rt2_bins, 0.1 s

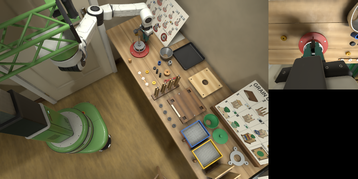R 866 181 108, 0 0 -100, 16 -99 0, 15. Base. Camera 398 -536 1203, 15 34 -93, 86 -50 -4

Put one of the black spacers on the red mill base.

0 128 128 121 128 128 128 254 128 128 128
